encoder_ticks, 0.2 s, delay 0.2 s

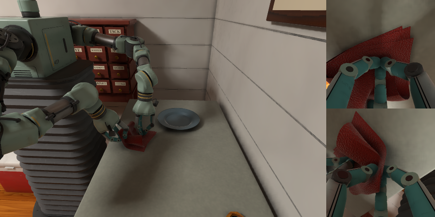R joints 47 62 -70 137 -154 80 51, 391 -203 42, 34 30 -89, -94 6 -34, 0, tips 0 -13 147, 5 2 147, -5 4 147. L joints 82 -4 -104 72 -108 77 53, 468 -134 20, -9 -17 -98, 100 -1 -9, 0, tips 0 7 146, 6 -5 147, -7 -4 147. Torso joints 414. Camera 584 -812 500, -3 88 -47, 100 4 1
2581,2756,1254,3606,298,2957,2629,0,0,-13,147,5,2,147,-5,4,147,2981,2005,859,2872,821,2929,2652,0,0,7,146,6,-5,147,-7,-4,147,414

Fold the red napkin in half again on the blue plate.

2581,2756,1254,3605,299,2956,2628,37,0,15,128,-28,-17,116,29,-17,115,2979,2005,858,2870,820,2928,2651,45,0,-24,126,-30,17,115,30,17,114,414
